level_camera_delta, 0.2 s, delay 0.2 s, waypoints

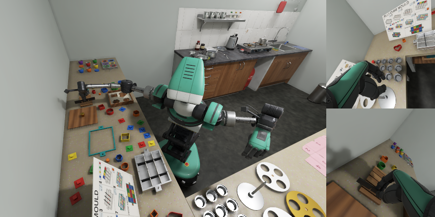R -618 779 1009, -3 100 7, -49 -8 87, 0, tips 15 41 124, 24 54 126, 6 55 125, -10 40 63, -21 39 58. L 433 574 399, 0 100 1, 50 -1 87, 11, tips 15 -34 124, 24 -60 126, 6 -60 126, -10 -40 66, -21 -39 60. Base. Camera 854, 4 64 77, 100 -7 0

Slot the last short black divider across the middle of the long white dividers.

R523491473499469499501t502518493i498490496m499491495r500500495l501500497 L500500500498500499500t500500500i500499500m500500500l500500500 B500501500
